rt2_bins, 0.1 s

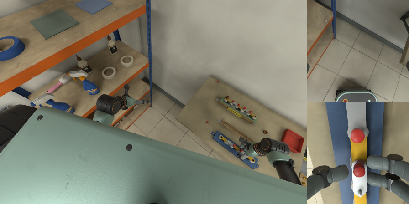R 326 -495 901, 2 -4 -100, 91 -42 3, 20, tips 0 -19 130, 12 18 131, -12 18 131. L 393 204 1095, 60 -17 -78, -2 -98 20, 126, tips 0 75 145, 12 -74 147, -12 -74 147. Base. Camera 112 17 1687, 44 13 -89, 29 -96 0

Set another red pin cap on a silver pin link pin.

0 130 131 135 128 128 128 213 128 128 128 128 128 128 128 128 128 128 128 128 128 128 128 0 128 128 128 128 128 128 128 128 128 128 128 128
